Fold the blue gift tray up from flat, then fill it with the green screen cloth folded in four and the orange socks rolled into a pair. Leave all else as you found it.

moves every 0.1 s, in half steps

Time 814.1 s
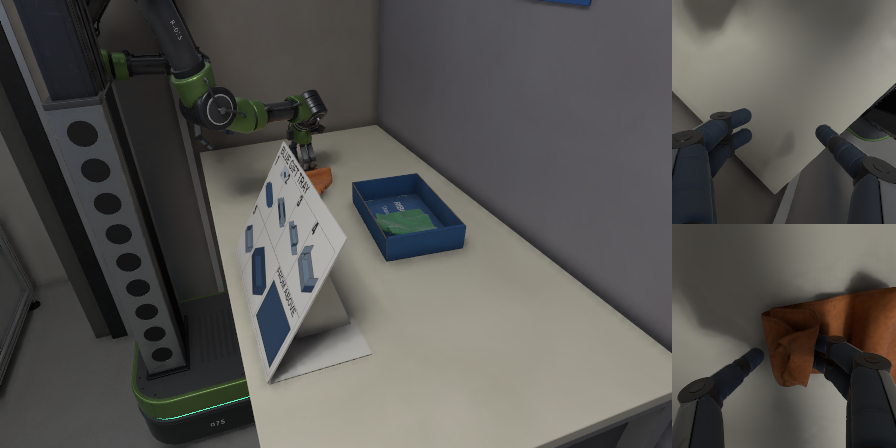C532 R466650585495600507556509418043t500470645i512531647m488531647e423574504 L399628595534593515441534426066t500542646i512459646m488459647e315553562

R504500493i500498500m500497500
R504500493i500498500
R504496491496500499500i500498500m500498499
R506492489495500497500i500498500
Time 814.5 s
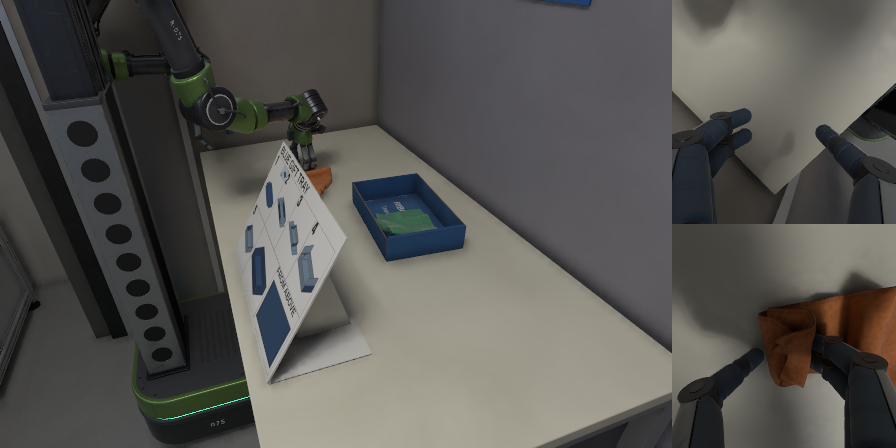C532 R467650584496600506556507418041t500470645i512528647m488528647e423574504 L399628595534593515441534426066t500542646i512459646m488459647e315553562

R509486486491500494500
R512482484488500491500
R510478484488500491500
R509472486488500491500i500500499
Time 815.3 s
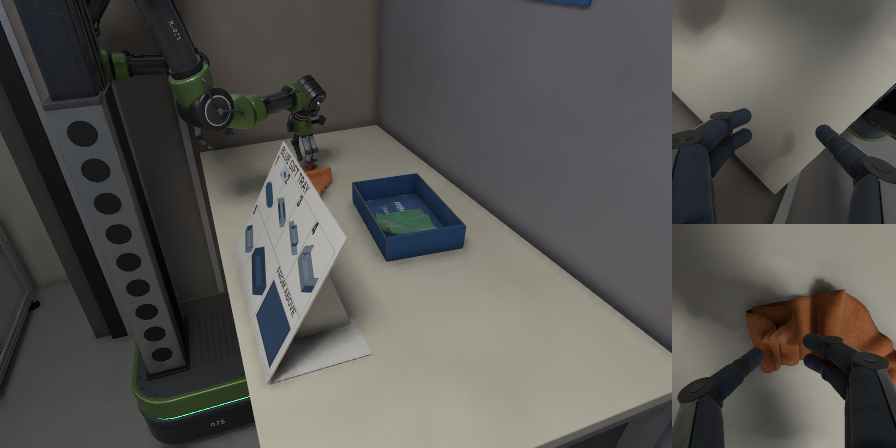C532 R470643580502600496557496418040t500470645i512528646m488528647e422575503 L399628595534593515441534426066t500542646i512459646m488459647e315553562

R498482498
hold
hold
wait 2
R498500502498500500500
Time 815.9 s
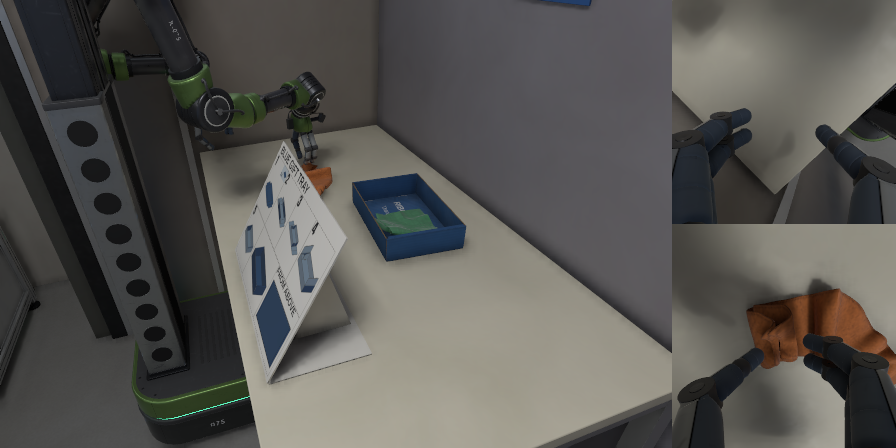C532 R469640580503600496557495418040t500470645i512528646m488528647e422575503 L399628595534593515441534426066t500542646i512459646m488459647e315553562

R495502505
R492504510497500497500
R486506515497500497500
R484508519495500495500
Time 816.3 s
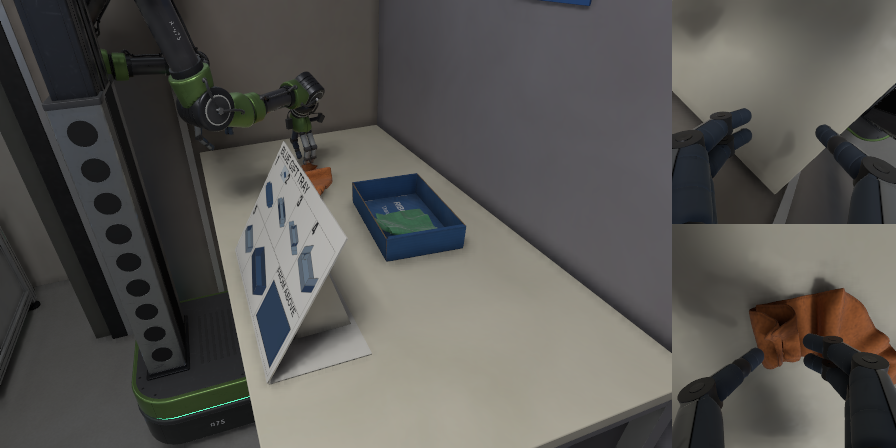C532 R469641581504600494556493418040t500470645i512528646m488528647e422575504 L399628595534593515441534426066t500542646i512459646m488459647e315553562

R481510521495500495500
R484510519495500495500
R484512519495500497500
R489516514495500497500
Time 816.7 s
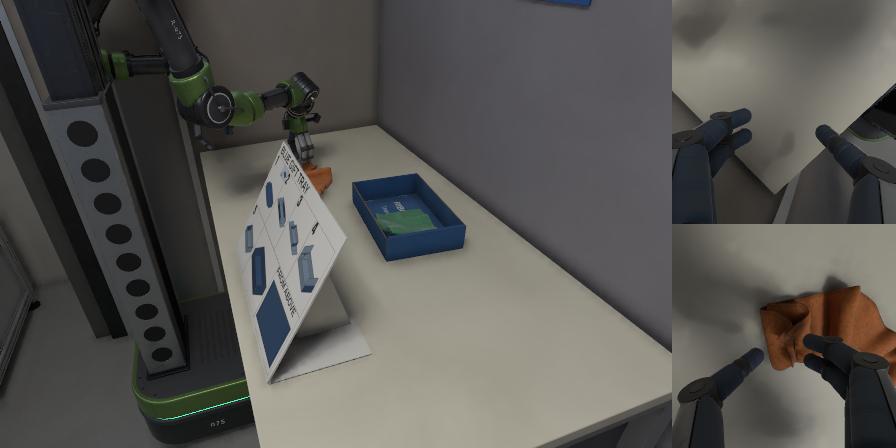C532 R466643585506599491556489418040t500470645i512528646m488528647e422574506 L399628595534593515441534426066t500542646i512459646m488459647e315553562

R490520508495500497500
R495524503495500497500
R498526498495500497500
R501526496495500497500
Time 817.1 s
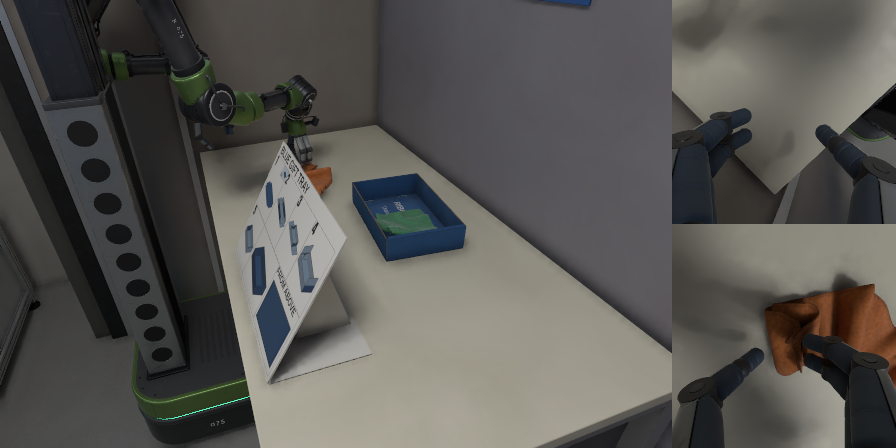C532 R465646586508599488556486418040t500470645i512528646m488528647e422573508 L399628595534593515441534426066t500542646i512459646m488459647e315553562

R501526496
R501522496497500497500
R501516496
R500508498498500498500
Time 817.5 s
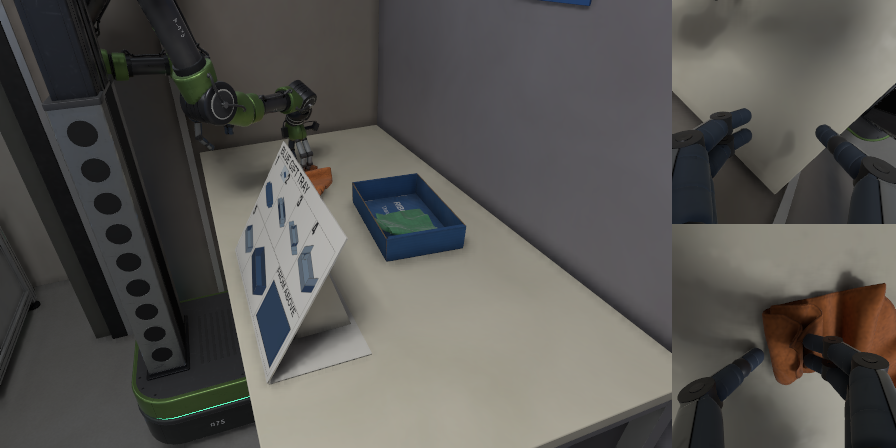C532 R465650585509599486556483419040t500470645i512528646m488528647e423573509 L399628595534593515441534426066t500542646i512459646m488459647e315553562

hold
hold
hold
R498494502488500491500
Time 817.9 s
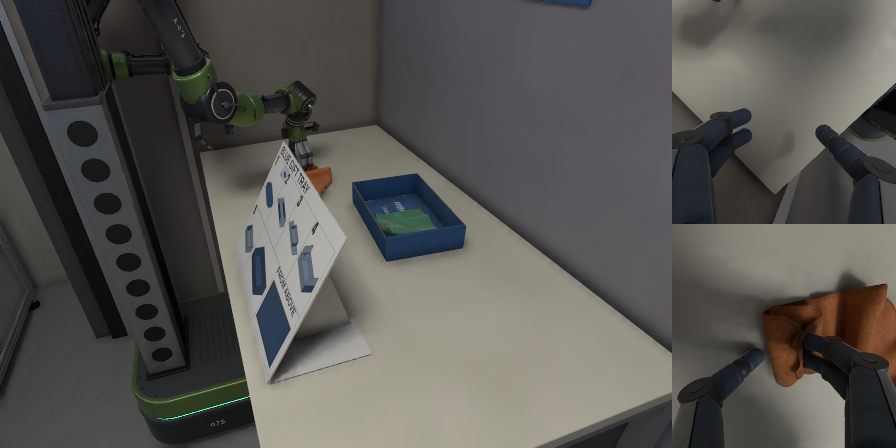C532 R466650585510598485556483419040t500470645i512528646m488528647e423573509 L399628595534593515441534426066t500542646i512459646m488459647e315553562

R495488505475500482500m500501500
R492478510472500480500
R489474514477500483500
R485478521
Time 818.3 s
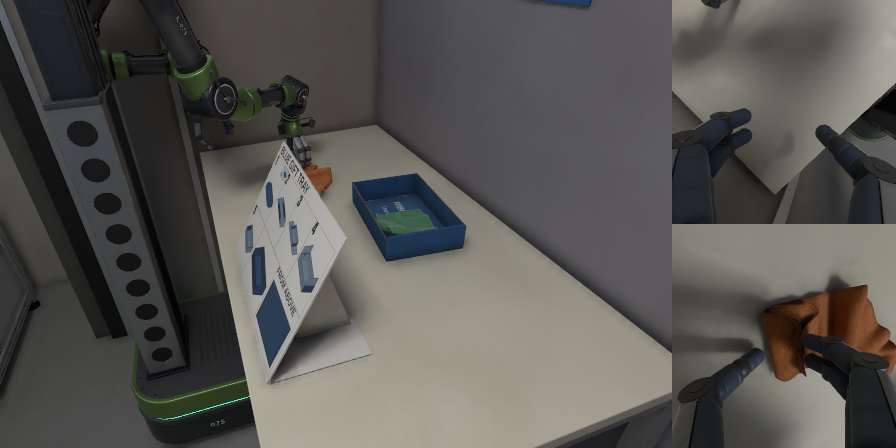C532 R465648586519594473553467422040t500470645i512528646m488528647e423572514 L399628595534593515441534426066t500542646i512459646m488459647e315553562

R481488522495500497500
R480500524505500503500
R483510521512500509500
R489516514520500512500
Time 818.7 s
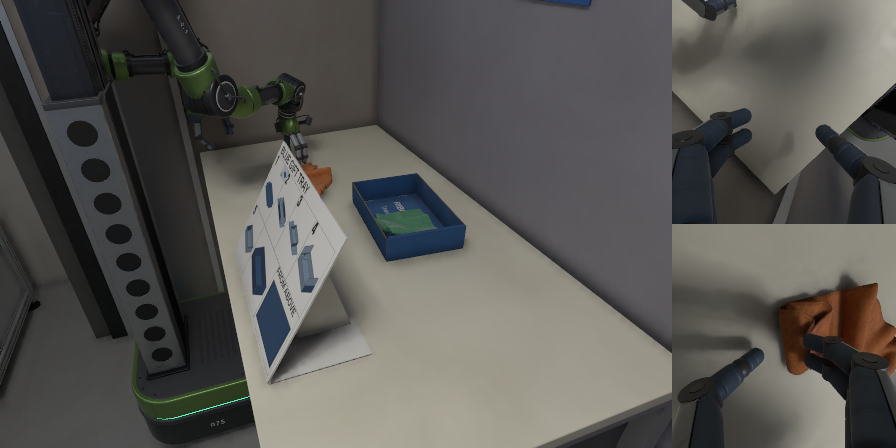C532 R462648590517595475554469422040t500470645i512528646m488528647e422571516 L399628595534593515441534426066t500542646i512459646m488459647e315553562

R495516503521500515500
R504514493518500512500
R509508486512500509500
R512506480
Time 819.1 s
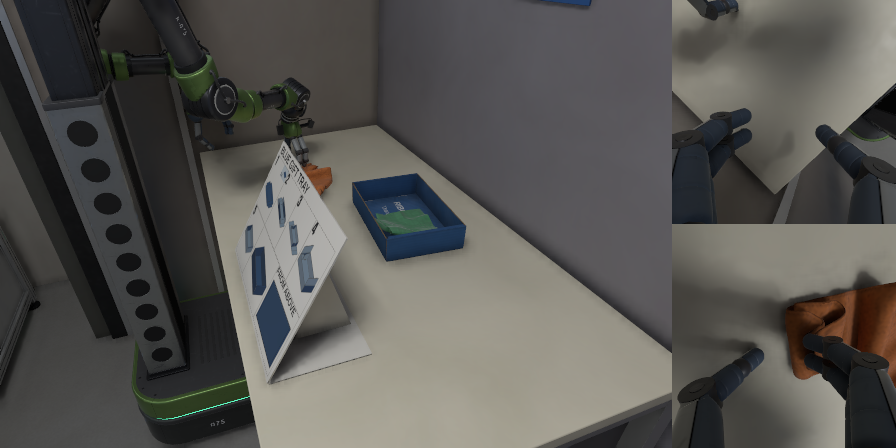C532 R462650590511598483555480419040t500470645i512528646m488528647e423572513 L399628595534593515441534426066t500542646i512459646m488459647e315553562

R516504475503500503500
R516502475503500503500
R516502475505500503500
R512502480507500504500
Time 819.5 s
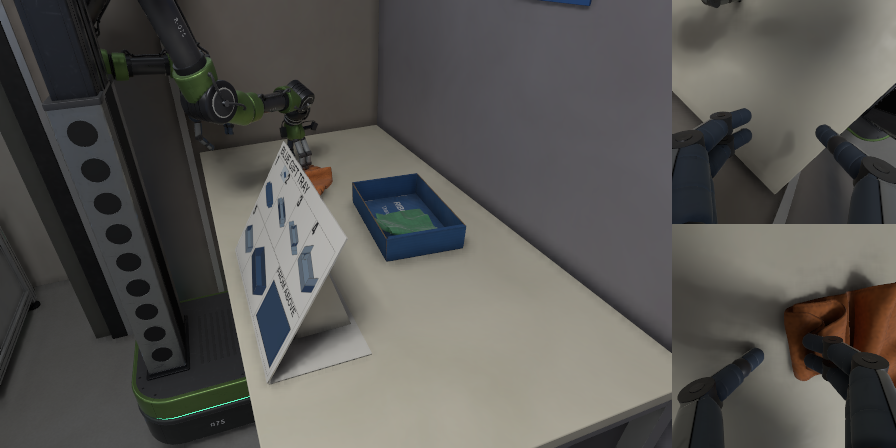C532 R465650586510598485556483419040t500470645i512527646m488528647e423573511 L399628595534593515441534426066t500542646i512459646m488459647e315553562

R510504484509500506500i500501501
hold
R501504494505500505500
R501502496503500503500
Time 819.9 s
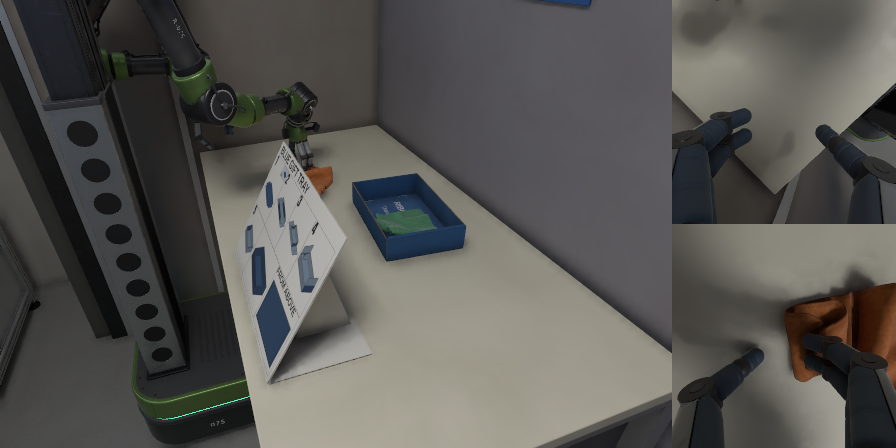C532 R466651585507599489556487418040t500470645i512527647m488528646e423573509 L399628595534593515441534426066t500542646i512459646m488459647e315553562

hold
hold
hold
R498496500495500495500i500502500
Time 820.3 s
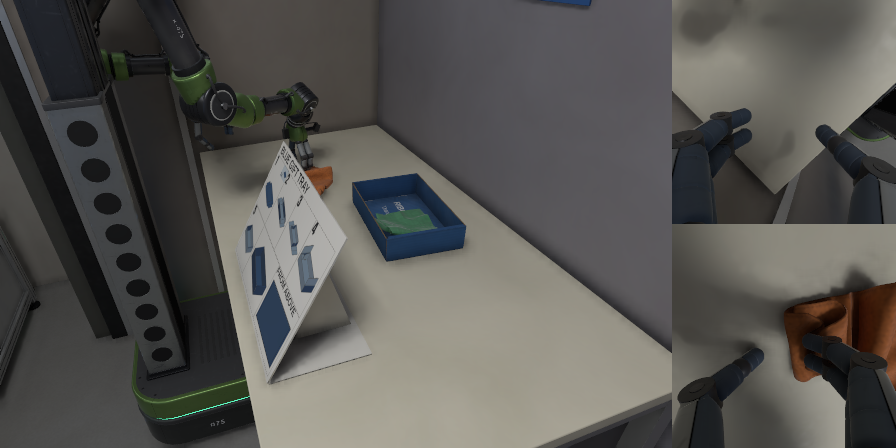C532 R466651585507599490556488418040t500470645i512527647m488528646e423573508 L399628595534593515441534426066t500542646i512459646m488459647e315553562

R498492500488500491500
R501486496481500486500
R506484491477500485500
R512488482482500488500
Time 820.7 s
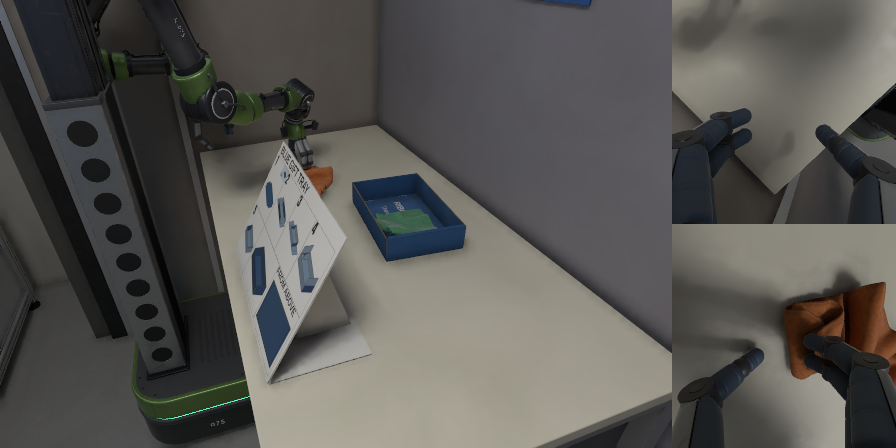C532 R466649584513597480555476420041t500470645i512528646m488528646e422573510 L399628595534593515441534426066t500542646i512459646m488459647e315553562

R515494477
R516504475502500500500i500499500
R513510478511500506500
R508512483518500512500
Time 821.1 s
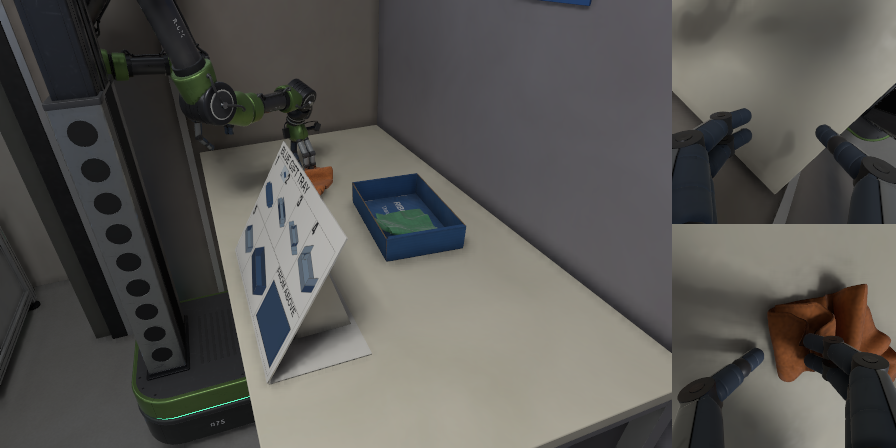C532 R469649581513597480555476420041t500470645i512528646m488528647e422573509 L399628595534593515441534426066t500542646i512459646m488459647e315553562

R504512491520500512500
R503508495516500512500
R500506498510500508500
hold
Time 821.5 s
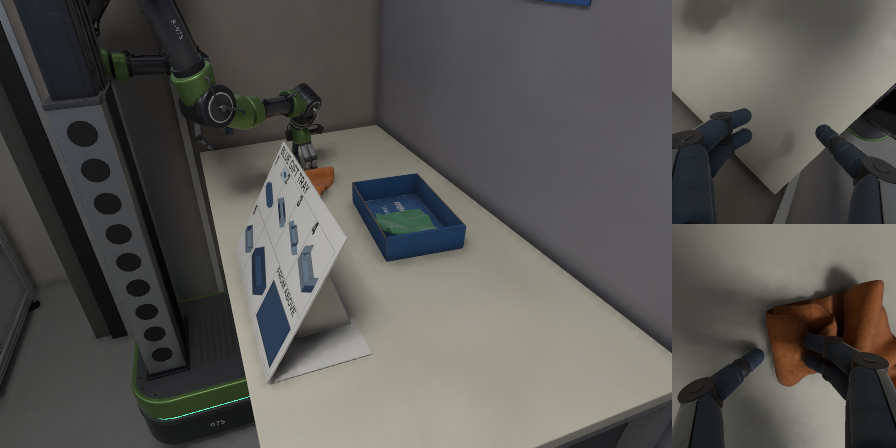C532 R469651580507599488556486418041t500470645i512528646m488528647e423574506 L399628595534593515441534426066t500542646i512459646m488459647e315553562

R498502500503500503500
Rm500499500
hold
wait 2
R501502496t500504500i500496500m500496500
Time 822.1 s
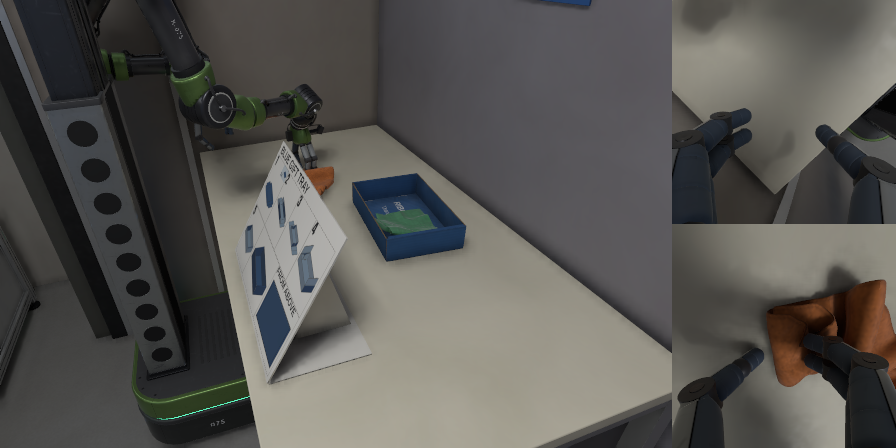C532 R469651580507599489556487418040t500470645i512528646m488528647e423574506 L399628595534593515441534426066t500542646i512459646m488459647e315553562

Ri500495500m500495500
R504502493498500498500t500505500m500495500
R504500493497500497500t500505500i500495500m500495500
R504500493495500495500t500504500i500496500m500495500
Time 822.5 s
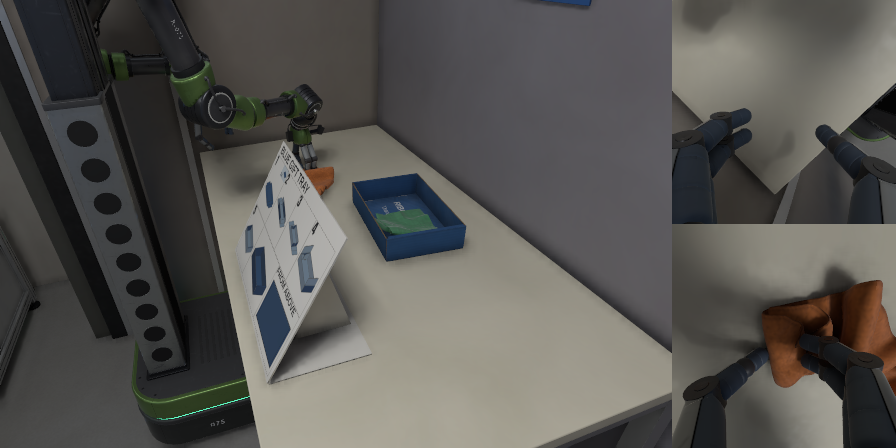C532 R469651580507599489556487418032t500475645i512524646m488524646e423574506 L399628595534593515441534426066t500542646i512459646m488459647e315553562

R504500493493500494500t500504500i500496500m500495500
R504500493493500494500t500504500i500496500m500495500
R504500493491500494500t500504500i500496500m500495500
R504500493491500494500t500504500i500496500m500495500
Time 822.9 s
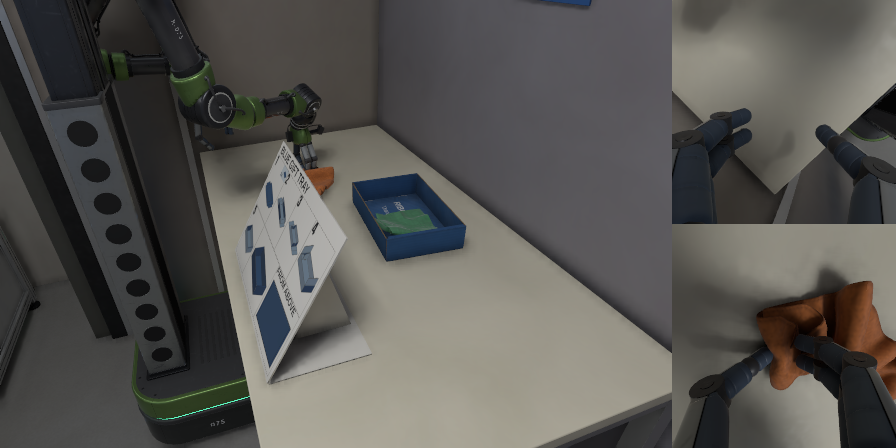C532 R470651579510598486556482419022t500480645i512519646m488519646e422574506 L399628595534593515441534426066t500542646i512459646m488459647e315553562

R504500493489500494500t500504500i500496500m500496500
R504500493486500491500t500504500i500496500m500496500
R503502495484500488500t500504500i500496500m500496500
R501500494484500488500t500505500i500496500m500496500
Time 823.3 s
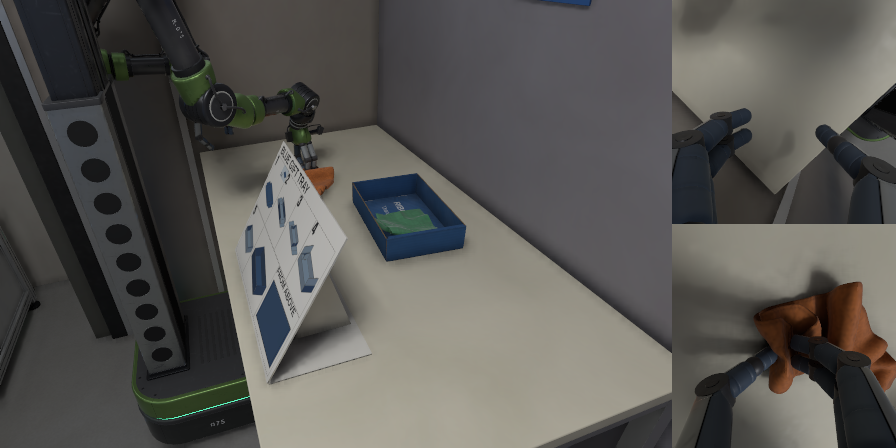C532 R471651577515596478555474421012t500485645i512514646m488513646e423574508 L399628595534593515441534426066t500542646i512459646m488459647e315553562

R501500496486500489500i500496500m500496500
Rt500504500i500496500m500496500
Rt500505500i500496500m500495500
Rt500505500i500495500m500495500
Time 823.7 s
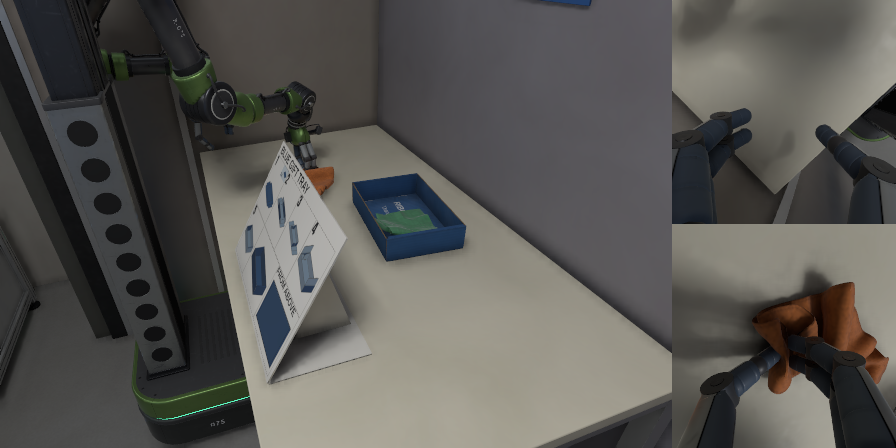C532 R471651577519594472553466422006t500488646i512511647m488511647e422573509 L399628595534593515441534426066t500542646i512459646m488459647e315553562

Rt500506500i500495500m500494500
Rt500501499i500494499m500493499
Ri500493499m500492499
Rt500503498i500497498m500496498
Rt500511496i500493497m500492496
Rt500518493i500489495m500488494
Rt500522490i500485493m500484492
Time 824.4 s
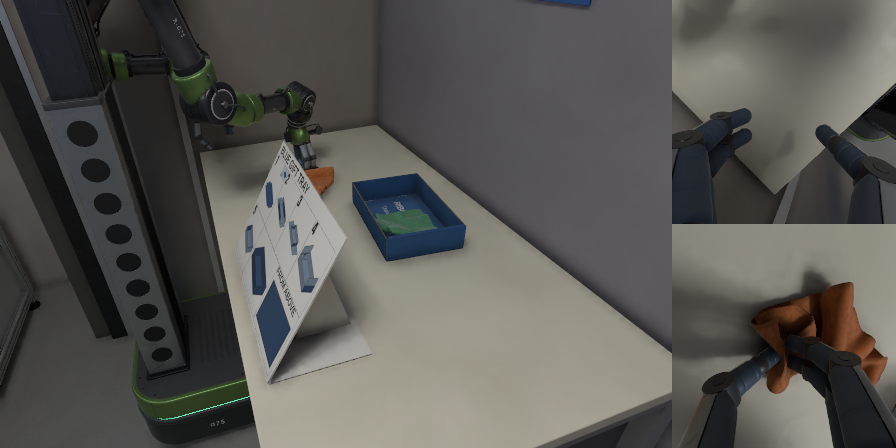C532 R471651577519594472553466422002t500489646i512509647m488508647e422573509 L399628595534593515441534426066t500542646i512459646m488459647e315553562

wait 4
R498498500
R497494503
R492490509
R488486516
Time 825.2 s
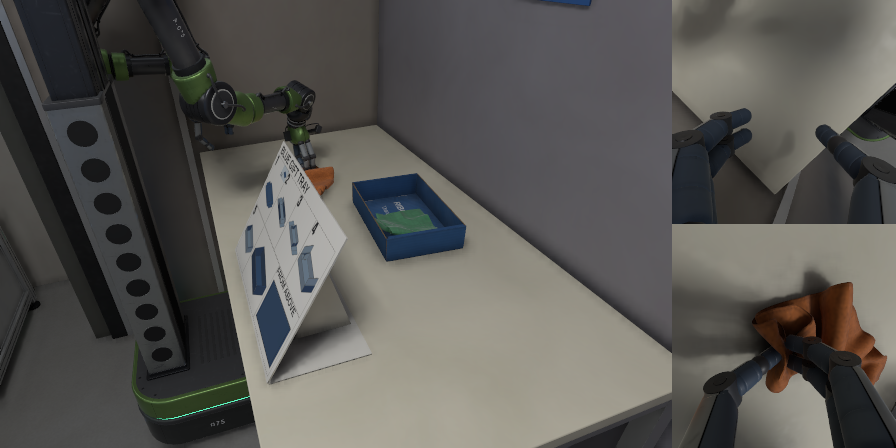C532 R471650577519594472553466422002t500490646i512509647m488508647e422573509 L399628595534593515441534426066t500542646i512459646m488459647e315553562

R483486523
R480488528502500502500
R479492530
R479494532503500503500
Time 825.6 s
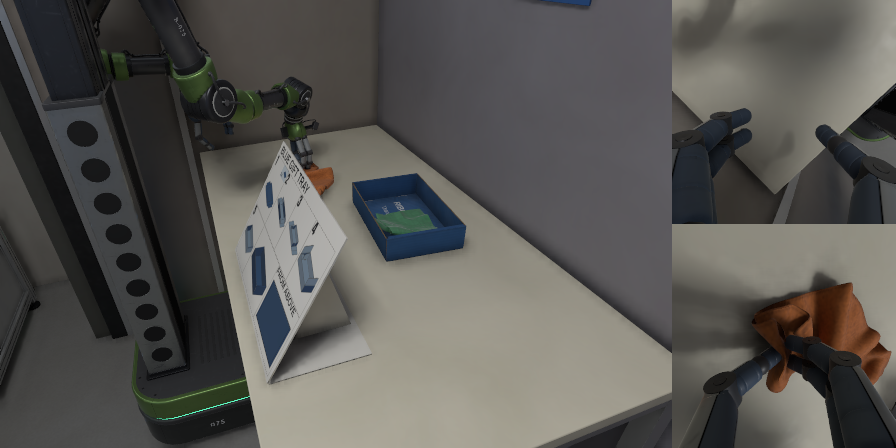C532 R468648582518594473554467422002t500490646i512509647m488508647e422573511 L399628595534593515441534426066t500542646i512459646m488459647e315553562

R479496532505500503500
R477496532
R477496532507500504500
R477496532507500504500
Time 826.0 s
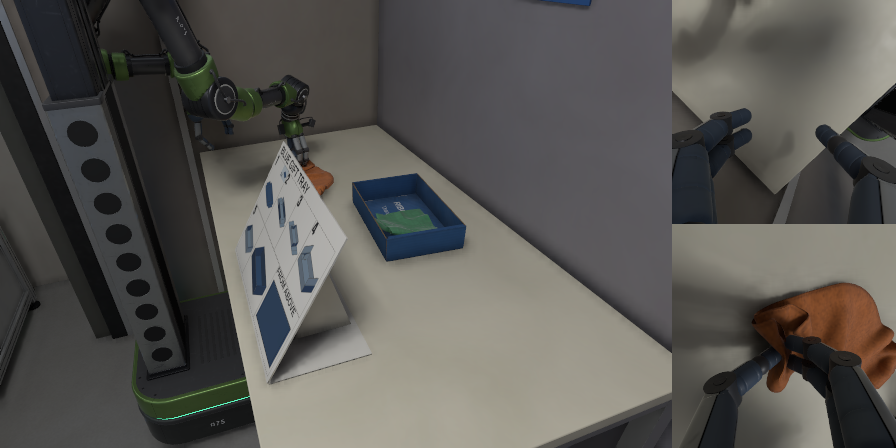C532 R464648587517595475554470421002t500490646i512509647m488508647e423572514 L399628595534593515441534426066t500542646i512459646m488459647e315553562

R479496530509500506500
R479496530507500506500
R482496525507500506500
R488496518
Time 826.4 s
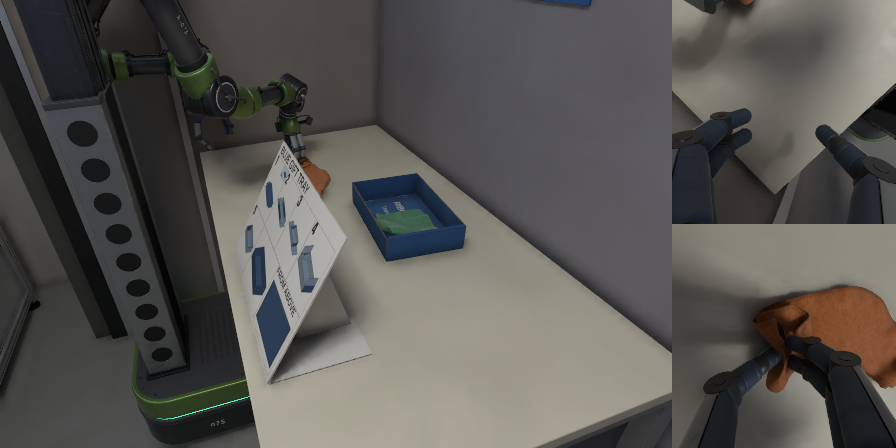C532 R461647592514597479555474420002t500490646i512509647m488508647e423571515 L399628595534593515441534426066t500542646i512459646m488459647e315553562

R492498510
hold
hold
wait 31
R501496496503500503500
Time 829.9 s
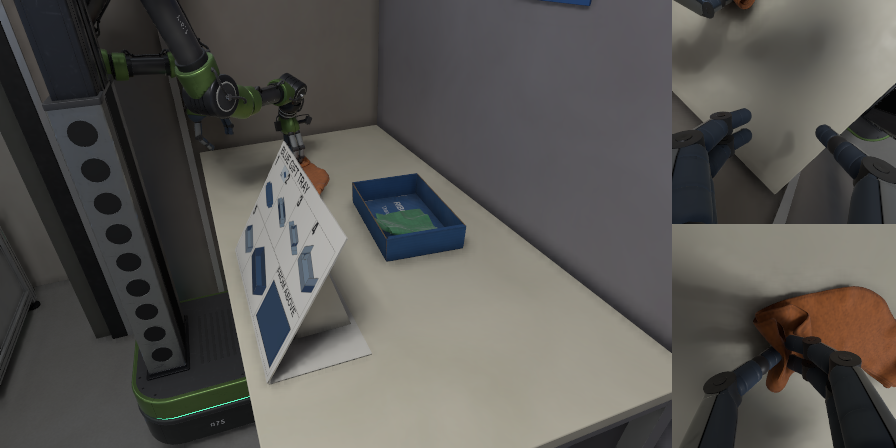C532 R461647593514597480555475420002t500490646i512509647m488508647e423571516 L399628595534593515441534426066t500542646i512459646m488459647e315553562

R504492493509500506500
R509488488516500510500
R512482484521500515500
R512480480525500518500
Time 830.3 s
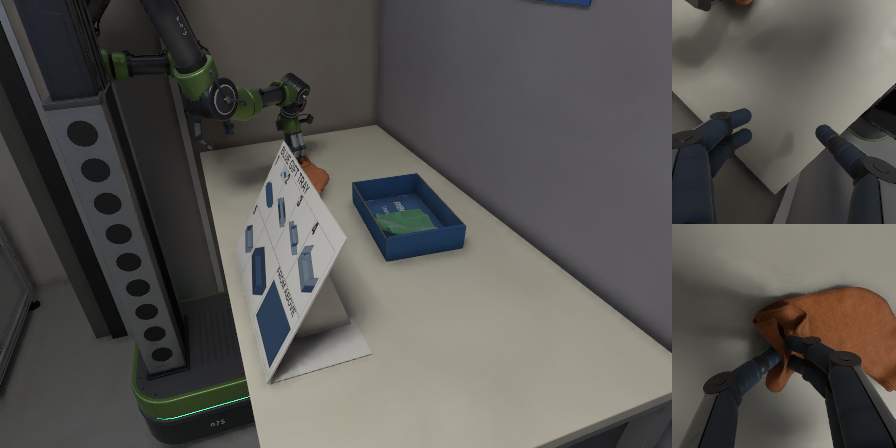C532 R462646592509599486556483419002t500489646i512509647m488508647e423572513 L399628595534593515441534426066t500542646i512459646m488459647e315553562

R515480479528500520500
R515482477530500521500
R518484475534500524500
R518486473536500524500m500485493
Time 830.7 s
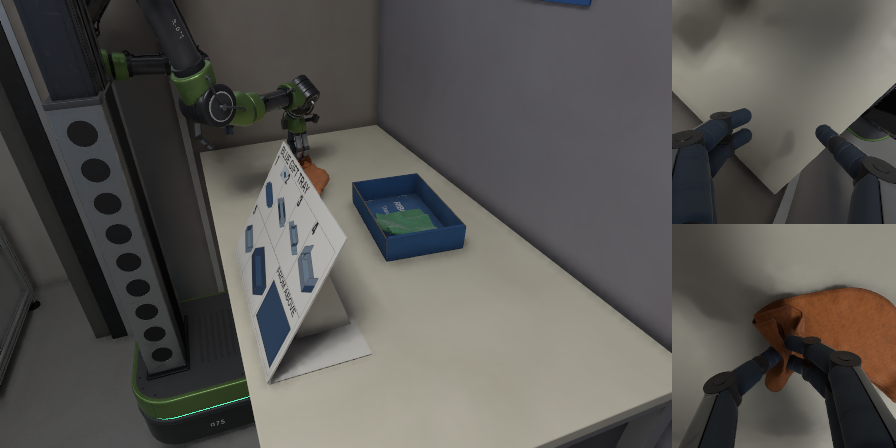C532 R464643589498600502557502418002t500489646i512509647m488508647e422574506 L399628595534593515441534426066t500542646i512459646m488459647e315553562

R518490473536502524500
R518492471536500524500
R518494471536500524500
R518498471536500524500
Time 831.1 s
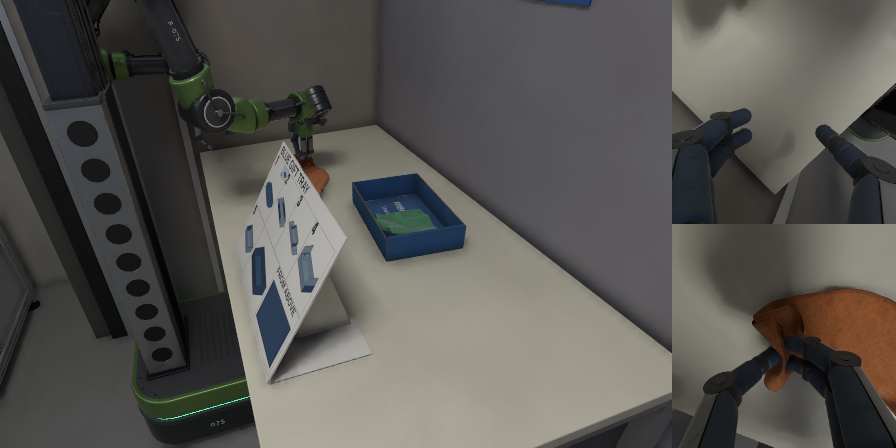C532 R466642585485597521555525420002t500489646i512509647m488507647e423575501 L399628595534593515441534426066t500542646i512459646m488459647e315553562

R518502473534502524500
R518506473532502521500
R518508473530500521500
R516510473529500518500
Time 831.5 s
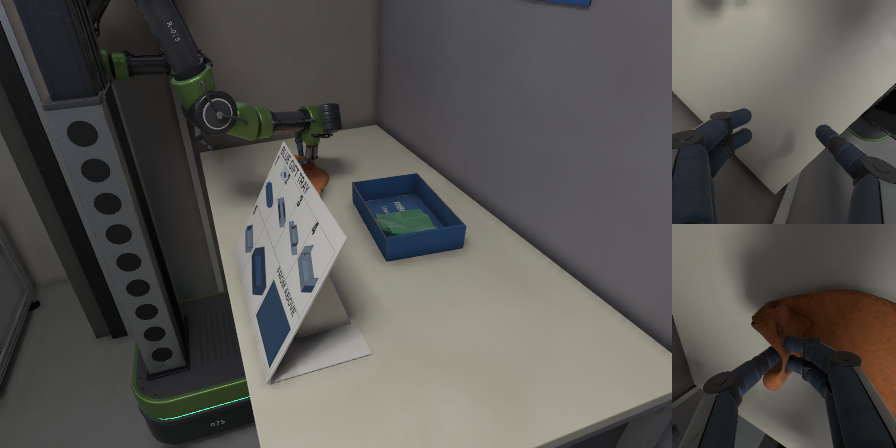C532 R469642582474589537550545426001t500489646i512508646m488507647e426575499 L399628595534593515441534426066t500542646i512459646m488459647e315553562

R516512475527500518500
R515516477523500515500
R515518479519500514500
R513520478516500512500
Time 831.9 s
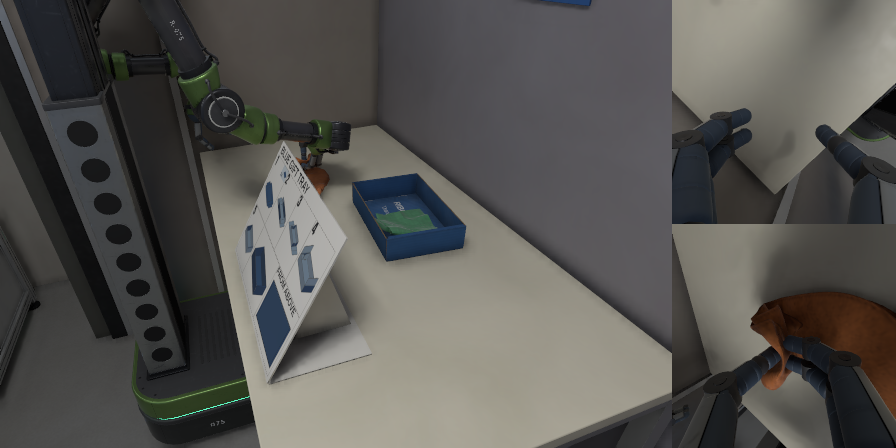C532 R471645578467581549545559433001t500489646i512508646m488507647e431573500 L399628595534593515441534426066t500542646i512459646m488459647e315553562

R513518478514500511500
R510514482510500508500
R507510487509500506500
hold
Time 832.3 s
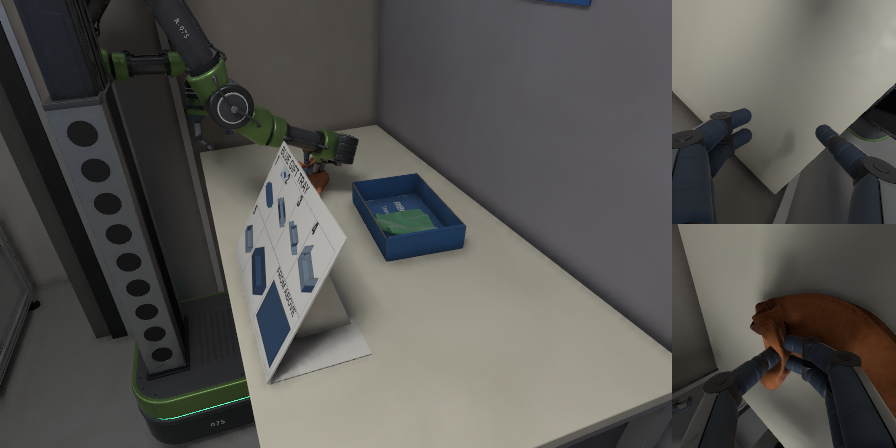C532 R473647576462575554542566438001t500489646i512508646m488507647e436572501 L400628595534593515441534426066t500542646i512459646m488459647e315553562

hold
hold
hold
hold
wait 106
